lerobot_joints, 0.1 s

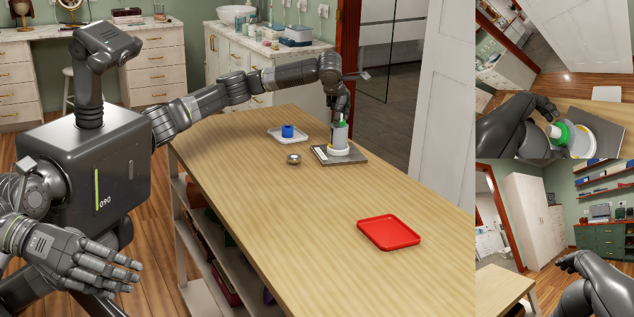R joints 18 52 43 142 -105 83 -111, 391 -303 227, 50 65 -58, 87 -42 28, 96, tips 15 -12 123, 21 106 124, 4 106 125, -13 107 122, -28 104 102. L joints 127 82 -103 73 52 -99 76, 406 718 128, 0 0 -100, 7 -100 0, 51, tips 15 -14 124, 24 -80 126, 6 -80 125, -10 -40 64, -21 -38 58. Torso joints 194. Base. Camera 888 -785 699, -46 79 -41, 87 49 -2
{"right_j1.pos": 18.3, "right_j2.pos": 52.0, "right_j3.pos": 42.9, "right_j4.pos": 142.1, "right_j5.pos": -104.9, "right_j6.pos": 83.4, "right_j7.pos": -111.0, "right_grip.pos": 100, "right_thumb_x.pos": 14.9, "right_thumb_y.pos": -12.0, "right_thumb_z.pos": 123.1, "right_index_x.pos": 21.1, "right_index_y.pos": 105.6, "right_index_z.pos": 124.2, "right_middle_x.pos": 3.9, "right_middle_y.pos": 106.3, "right_middle_z.pos": 125.3, "right_ring_x.pos": -12.6, "right_ring_y.pos": 106.7, "right_ring_z.pos": 121.6, "right_little_x.pos": -28.2, "right_little_y.pos": 104.3, "right_little_z.pos": 102.2, "left_j1.pos": 126.8, "left_j2.pos": 81.6, "left_j3.pos": -103.0, "left_j4.pos": 72.7, "left_j5.pos": 52.0, "left_j6.pos": -99.0, "left_j7.pos": 76.0, "left_grip.pos": 53, "left_thumb_x.pos": 14.5, "left_thumb_y.pos": -13.9, "left_thumb_z.pos": 124.3, "left_index_x.pos": 24.2, "left_index_y.pos": -79.8, "left_index_z.pos": 125.6, "left_middle_x.pos": 6.5, "left_middle_y.pos": -80.3, "left_middle_z.pos": 125.4, "left_ring_x.pos": -10.2, "left_ring_y.pos": -40.5, "left_ring_z.pos": 64.1, "left_little_x.pos": -21.0, "left_little_y.pos": -38.3, "left_little_z.pos": 57.9, "t1.pos": 193.6, "forward.pos": 0.0, "left.pos": 0.0, "turn_left.pos": 0.0}

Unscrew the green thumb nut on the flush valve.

{"right_j1.pos": 18.4, "right_j2.pos": 52.0, "right_j3.pos": 42.9, "right_j4.pos": 142.1, "right_j5.pos": -105.0, "right_j6.pos": 83.4, "right_j7.pos": -111.0, "right_grip.pos": 100, "right_thumb_x.pos": 14.9, "right_thumb_y.pos": -12.0, "right_thumb_z.pos": 123.1, "right_index_x.pos": 21.1, "right_index_y.pos": 105.6, "right_index_z.pos": 124.2, "right_middle_x.pos": 3.9, "right_middle_y.pos": 106.3, "right_middle_z.pos": 125.3, "right_ring_x.pos": -12.6, "right_ring_y.pos": 106.7, "right_ring_z.pos": 121.6, "right_little_x.pos": -28.2, "right_little_y.pos": 104.3, "right_little_z.pos": 102.2, "left_j1.pos": 127.5, "left_j2.pos": 89.9, "left_j3.pos": -98.9, "left_j4.pos": 78.8, "left_j5.pos": 57.4, "left_j6.pos": -85.6, "left_j7.pos": 49.1, "left_grip.pos": 53, "left_thumb_x.pos": 13.9, "left_thumb_y.pos": -13.3, "left_thumb_z.pos": 124.3, "left_index_x.pos": 24.2, "left_index_y.pos": -80.0, "left_index_z.pos": 125.6, "left_middle_x.pos": 6.5, "left_middle_y.pos": -80.6, "left_middle_z.pos": 124.8, "left_ring_x.pos": -10.2, "left_ring_y.pos": -40.5, "left_ring_z.pos": 65.6, "left_little_x.pos": -21.0, "left_little_y.pos": -38.5, "left_little_z.pos": 58.6, "t1.pos": 193.5, "forward.pos": -0.1, "left.pos": 0.0, "turn_left.pos": 0.0}
